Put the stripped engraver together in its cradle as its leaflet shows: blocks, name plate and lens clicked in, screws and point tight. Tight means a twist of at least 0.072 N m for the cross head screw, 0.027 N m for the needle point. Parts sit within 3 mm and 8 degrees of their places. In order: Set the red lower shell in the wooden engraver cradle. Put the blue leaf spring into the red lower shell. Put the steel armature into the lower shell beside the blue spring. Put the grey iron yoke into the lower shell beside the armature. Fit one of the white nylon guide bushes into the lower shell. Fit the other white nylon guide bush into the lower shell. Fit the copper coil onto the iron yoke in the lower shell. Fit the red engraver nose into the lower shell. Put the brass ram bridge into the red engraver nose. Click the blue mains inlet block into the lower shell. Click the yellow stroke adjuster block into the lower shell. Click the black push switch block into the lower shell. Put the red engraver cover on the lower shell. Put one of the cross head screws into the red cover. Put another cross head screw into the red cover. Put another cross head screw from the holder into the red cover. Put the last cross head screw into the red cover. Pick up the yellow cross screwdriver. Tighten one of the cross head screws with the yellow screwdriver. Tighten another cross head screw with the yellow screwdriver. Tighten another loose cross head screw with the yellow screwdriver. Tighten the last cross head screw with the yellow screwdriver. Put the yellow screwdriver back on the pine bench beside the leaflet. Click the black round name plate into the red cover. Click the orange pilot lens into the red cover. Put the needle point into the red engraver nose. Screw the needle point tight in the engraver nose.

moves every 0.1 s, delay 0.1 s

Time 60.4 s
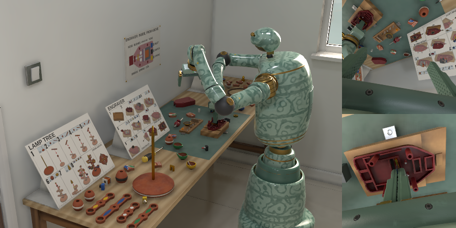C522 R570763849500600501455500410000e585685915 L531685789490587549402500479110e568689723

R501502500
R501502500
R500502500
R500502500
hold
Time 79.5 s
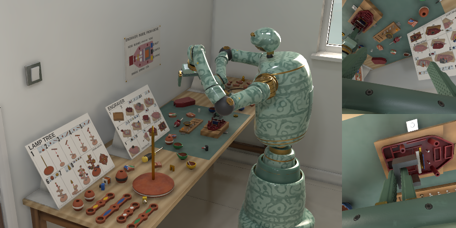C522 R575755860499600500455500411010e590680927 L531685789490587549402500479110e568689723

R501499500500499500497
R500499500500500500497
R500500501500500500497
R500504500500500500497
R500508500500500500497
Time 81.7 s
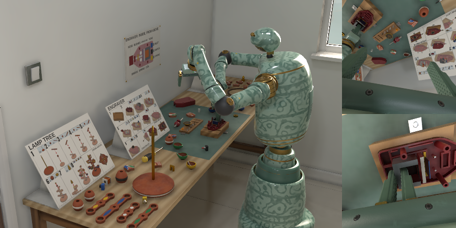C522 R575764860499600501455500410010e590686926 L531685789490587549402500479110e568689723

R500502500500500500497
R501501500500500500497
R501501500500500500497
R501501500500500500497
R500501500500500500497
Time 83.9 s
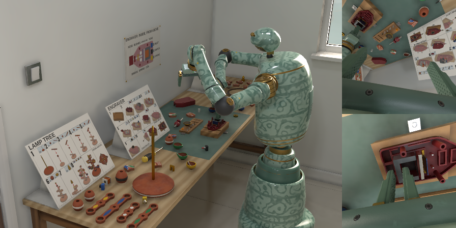C522 R575760860499600501456501410015e590683926 L531685789490587549402500479110e568689723

R500490500
hold
hold
R496491511500495500520
R491482523500488500500
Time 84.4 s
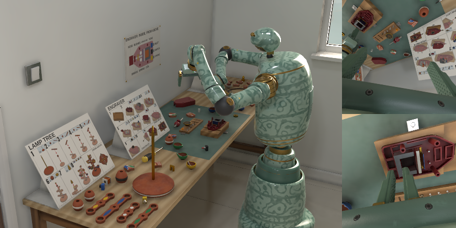C522 R575755861500600501456501410015e591679928 L531685788490587549402500479110e568689723

R487482534500480500500
R485487540500475500500
R484493543500472500500
R483497542500470500500
R484500540500469499500
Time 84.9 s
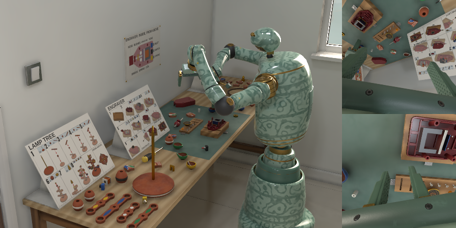C522 R568748878499600500492500400035e599679942 L531685789490587549402500479110e568689723

R485500539501469500500
R485500539501469500500e516516517
R484500540500469500500e516516515
R483501542500469500500
R483501543500470501500
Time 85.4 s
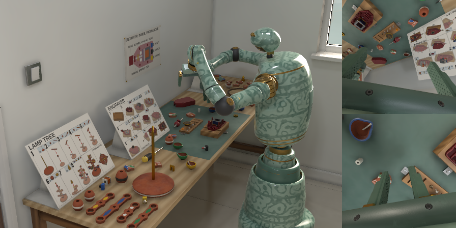C522 R559748900500600500548499413035e609687952 L531685789490587549402500479110e568689723

R484502541501474501500
R486503538501479501500
R488505532500486500500
R490506525500492500500
R494504514
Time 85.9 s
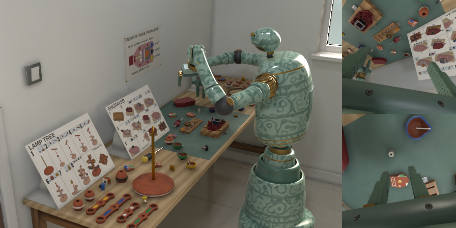C522 R551750921500600499581499441035e614692956 L531685789490587549402500479110e568689723

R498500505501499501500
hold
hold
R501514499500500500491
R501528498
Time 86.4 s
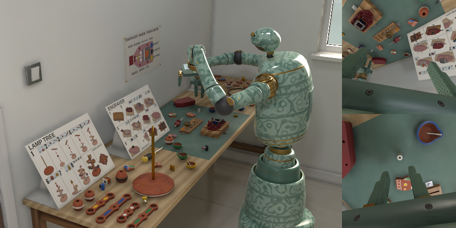C522 R550750925500600500583500444035e615693956 L531685789490587549402500479110e568689723

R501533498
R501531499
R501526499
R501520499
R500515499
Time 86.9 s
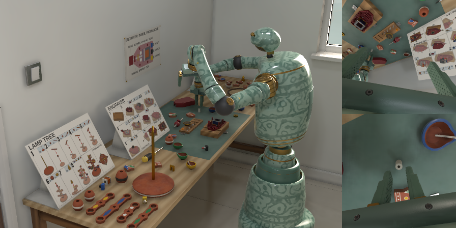C522 R550767924500600500583500444026e614703954 L531685789490587549402500479110e568689723

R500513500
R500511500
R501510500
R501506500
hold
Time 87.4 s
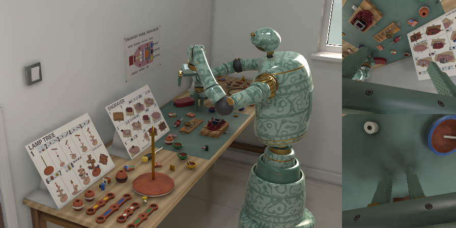C522 R550774924500600500583500444026e614706953 L531685789490587549402500479110e568689723

hold
hold
R500484500500500500509
R500467501
R501455502
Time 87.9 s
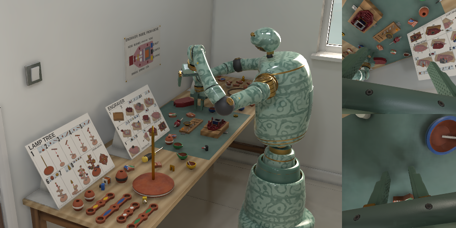C522 R550770924500600500583500444035e614705954 L531685789490587549402500479110e568689723

R502452505500499500500
R506456517500496500500
R510466530500493500500
R513483538500492500500
R514497540500493500500
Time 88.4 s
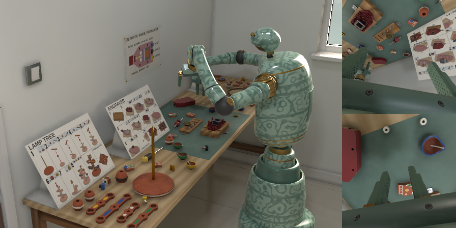C522 R554748936499600500587501451035e622693961 L531685789490587549402500479110e568689723

R512504536500496499500
R509506528500498499500
R506504516
hold
hold
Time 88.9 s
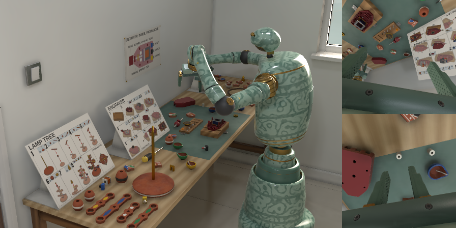C522 R558750948500600499589500455035e628695964 L531685789490587549402500479110e568689723

hold
R500500500
R500502500500500501491
R501514500
R502527500
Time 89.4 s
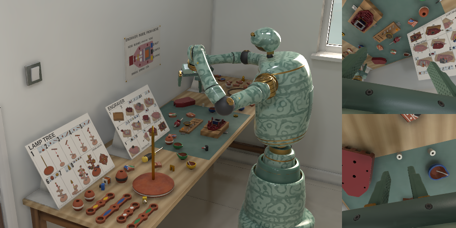C522 R558751948499600500589500455026e628695964 L531685789490587549402500479110e568689723

R501533499
R501531499
R501525500
R501520500
R501515500
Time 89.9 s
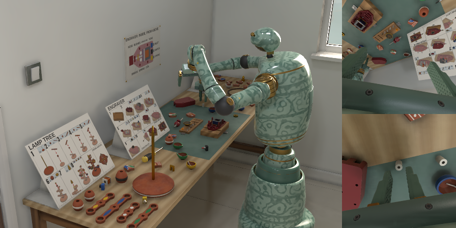C522 R558767948500600500589500455026e628702963 L531685789490587549402500479110e568689723

R501513500
R500511500
R500511499
R501506500
hold
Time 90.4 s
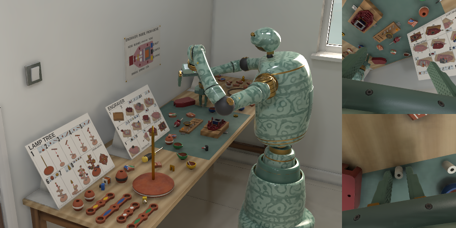C522 R558774948500600500589500455026e628706962 L531685789490587549402500479110e568689723

hold
hold
R500500500500500500497
hold
R500500499500500500497
hold
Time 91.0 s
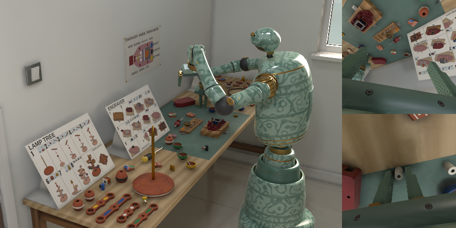C522 R558774948499600500589500455020e628706962 L531685789490587549402500479110e568689723

R501499500500500500497
hold
R500499500500500500497
hold
R500500500500500500497
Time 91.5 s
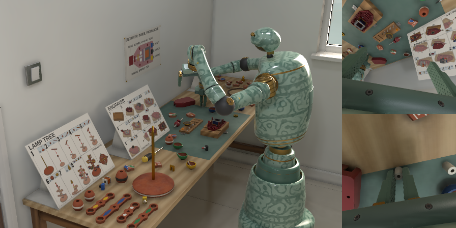C522 R558774948500600500589500455014e628706962 L531685789490587549402500479110e568689723

hold
R501494500500500500497
R501484500
R500471500
R500461499
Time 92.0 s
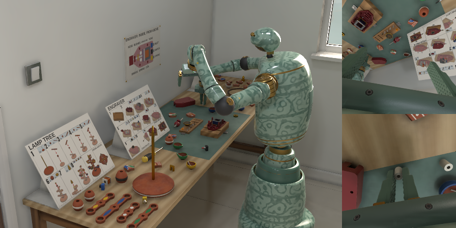C522 R558768948499600500589500455014e628703963 L531685789490587549402500479110e568689723

R501456492500498500500
R503456480501496500500
R505464466501494499500e493480500
R507479454500492499500
R507491447499490499500
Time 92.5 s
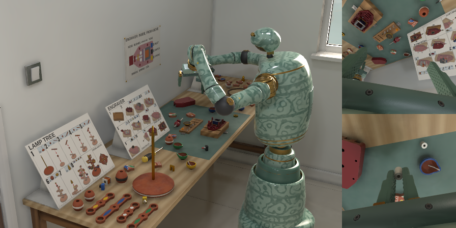C522 R560749937499600501592501461014e627695964 L531685789490587549402500479110e568689723

R507497445499489499500
R508499445500488500500
R508499445500487500500
R508499445500487500500
R508500445500487500500
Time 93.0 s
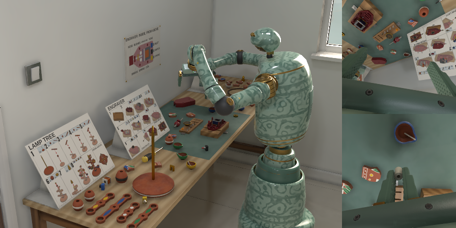C522 R563748908499600501598501482014e617693958 L531685789490587549402500479110e568689723

R508500445499487500500
R508499445499487500500
R508499445500487500500
R508499445500488500500
R508500445499489500500
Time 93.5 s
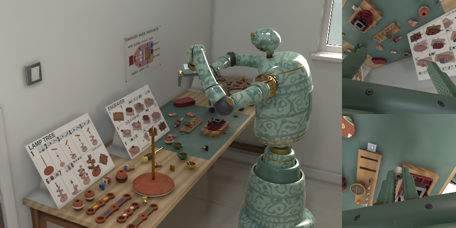C522 R567748875499600501600501509014e598693939 L531685789490587549402500479110e568689723

R508501446499489500500
R507504448500490500500e479506458
R507508452500492500500e483510459
R506513460499494500500
R505517469
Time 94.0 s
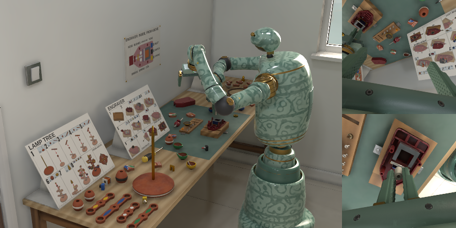C522 R571751850499600502597500524014e588694921 L531685788490587549402500479110e568689723

R502514481499499500500
R501507492
hold
R501500501
R501500501500500501500
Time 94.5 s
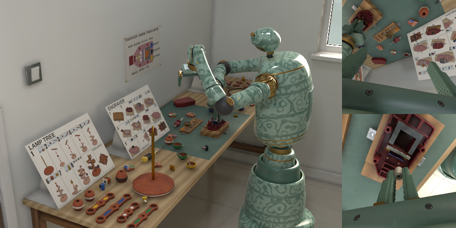C522 R571756843500600501596500526014e586699913 L531685789490587549402500479110e568689723

hold
hold
R500500500499500500500
R500502500
R500505500
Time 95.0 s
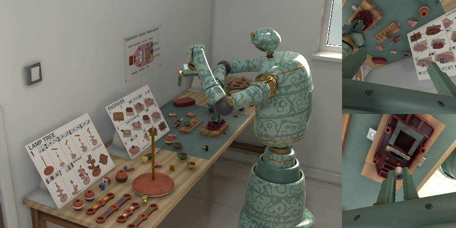C522 R571756843499600500596501526014e586699913 L531685789490587549402500479110e568689723

R500508500
R500512500
R500514501
R501510501
hold
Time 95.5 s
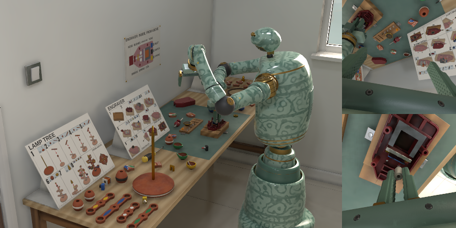C522 R571759843499600499596501526014e587702913 L532684789490587549402500479110e568689723

hold
hold
hold
R500500500500500500500
hold
hold
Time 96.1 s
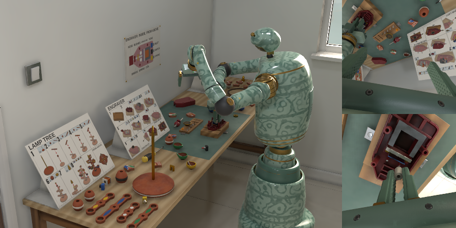C522 R571759843500600499596501527014e587702914 L531685789490587549402500479110e568689723

L501499500
hold
hold
R501499501501500499500
R501498501501499499500
R501498501501497500500
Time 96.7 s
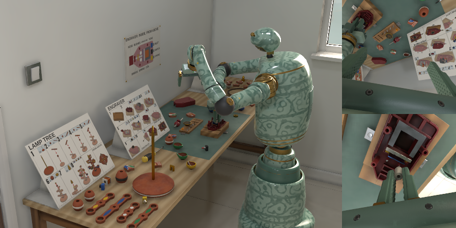C522 R571759843500600500596500527014e587702913 L531685789490587549402500479110e568689723

R501498501501495500500
R501499501500496500500
R501500500500498500500
R501500500
hold
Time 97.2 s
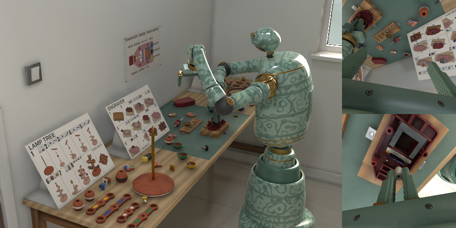C522 R571759844500600501595500532014e587701913 L531685789490587549402500479110e568689723

hold
R500501500
R500503499499500500500
R501505499
R501505500
R500505500
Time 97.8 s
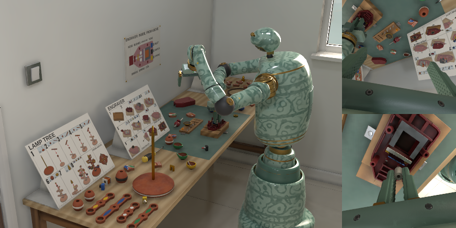C522 R571761843500600500595500532014e587703913 L531685789490587549402500479110e568689723

R500505500
R501504500
R501503500
R500502500
R500502500
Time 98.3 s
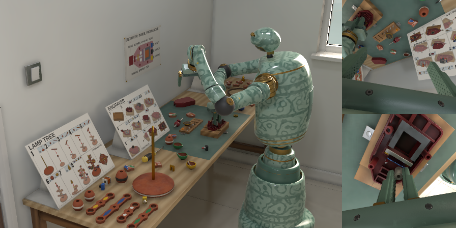C522 R571763843500600500595500532014e587704913 L531685789490587549402500479110e568689723

R501503500
R501503500
R501502500
R500502500
R500502500
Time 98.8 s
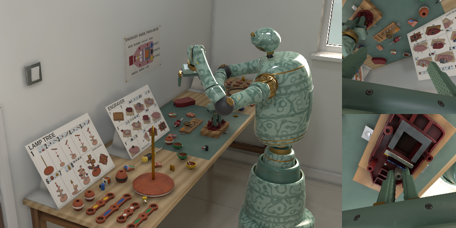C522 R571765843500600500595500532014e588706913 L531685789490587549402500479110e568689723

R500502500
R501502500
R501502500
R500502500
R500502500
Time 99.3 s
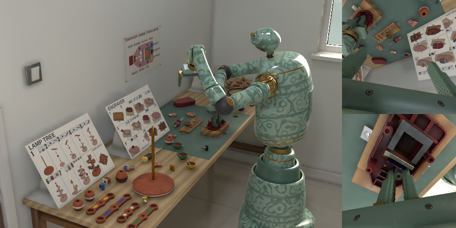C522 R571766843500600500595500532014e588706913 L531685789490587549402500479110e568689723

R500500500
hold
hold
R501500500
hold
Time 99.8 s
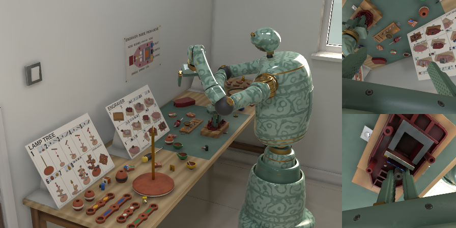C522 R571766843500600500595500532014e588707913 L531685789490587549402500479110e568689723

hold
R500500500500500500505
hold
R501499500
R501497500
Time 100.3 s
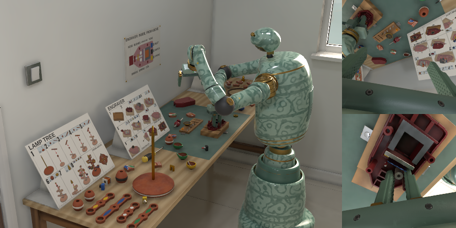C522 R571766843500600500595500532019e588707913 L531685789490587549402500479110e568689723

R500494500
R500489500
R500485500
R501482500
R501480501
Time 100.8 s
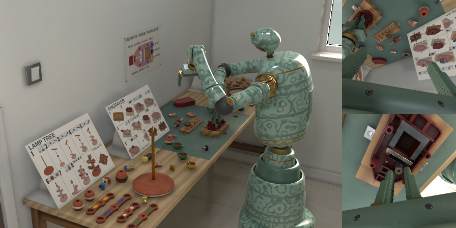C522 R571761843500600500595500532019e587703913 L531685789490587549402500479110e568689723

R500485501
R500494500
hold
hold
R501489513500496500516
R501480527500492500500
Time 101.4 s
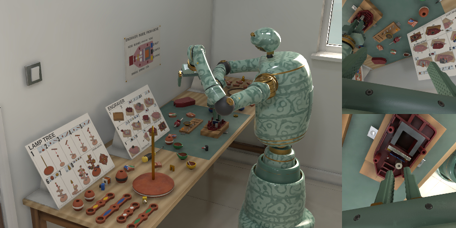C522 R571756843500600500595500532019e586699914 L531685789490587549402500479110e568689723

R501481540500487500500
R501487549500483500500
R501492554500480500500e525506546
R502497555500478500500
R502500556501476500500
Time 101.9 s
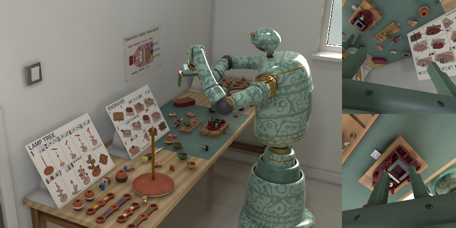C522 R572748865500600499583501555035e594696934 L531685789490587549402500479110e568689723

R502500556501474500500
R502500556500474500500
R501501556500474500500
R501501556501474500500e538510527
R502500556501475500500e537509523
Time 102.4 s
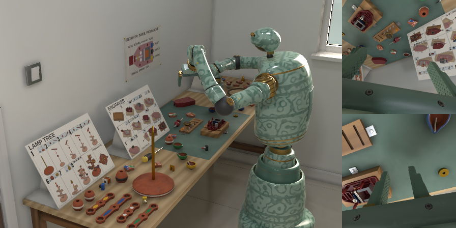C522 R573748895500600499549501587035e614701954 L531685789490587549402500479110e568689723

R502500556501477500500
R501501555501479500500
R501502551500482501500
R502503547500485501500
R502505540501490500500
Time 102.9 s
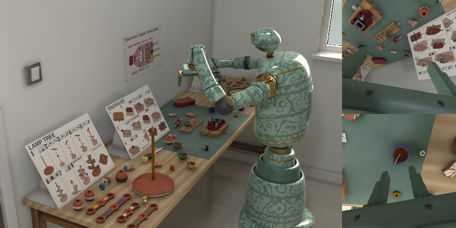C522 R573748924500600499509501600035e633704964 L531685789490587549402500479110e568689723

R501506531501494500500
R500504518
hold
hold
hold
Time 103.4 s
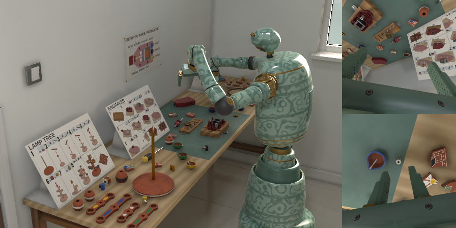C522 R574751938500600500499500600035e639705966 L531685789490587549402500479110e568689723

hold
R503514499500500500491
R506528497
R507533497
R505530498
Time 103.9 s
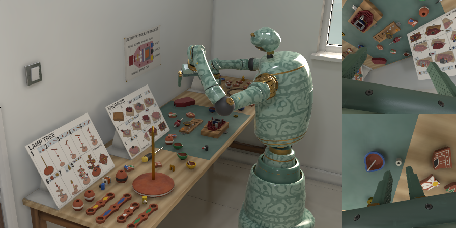C522 R575757938500600500499500600026e641708966 L531685789490587549402500479110e568689723

R503526499
R501520499
R501515499
R501513500
R501512500
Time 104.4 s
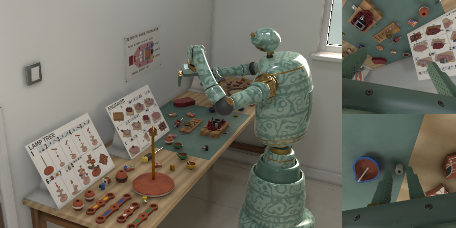C522 R576770937500600500499500600026e643715964 L531685789490587549402500479110e568689723

R500511500
R500506500
hold
hold
R501500500500500500497
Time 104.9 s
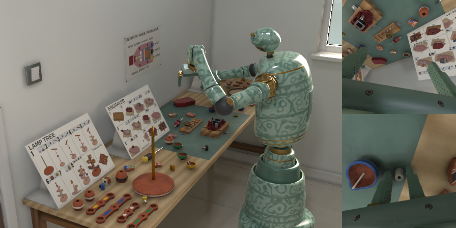C522 R576774937500600500499500600026e643716963 L531685789490587549402500479110e568689723

hold
R500499500500500500497
R500499500
R500500500500500500497
hold
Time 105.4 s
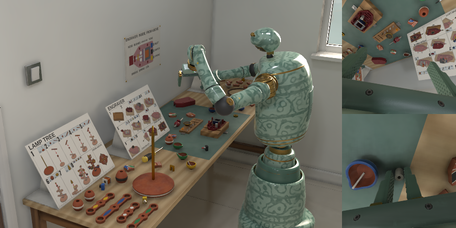C522 R576774937500600500499500600017e643716963 L531685789490587549402500479110e568689723

R500499500500500500497
hold
R501499500500500500497
hold
R501498500500500500497
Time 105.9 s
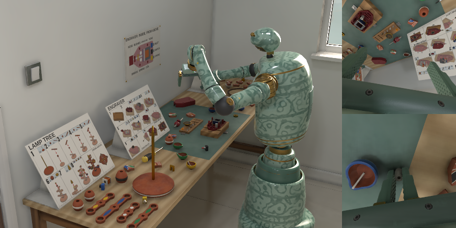C522 R576774937500600500499500600013e643716963 L531685789490587549402500479110e568689723

R500490500
R500479500
R500467499
R500459497
R499456488500498500500
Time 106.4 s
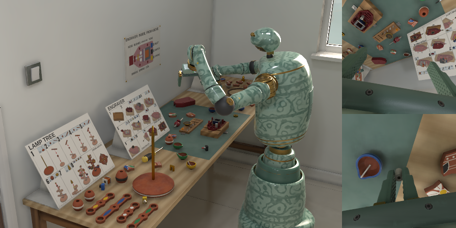C522 R576763937500600500499500600013e643712965 L531685789490587549402500479110e568689723

R497458476500497500500
R496470462500496500500
R494484451500495500500
R494494446500494499500
R494498446500493499500
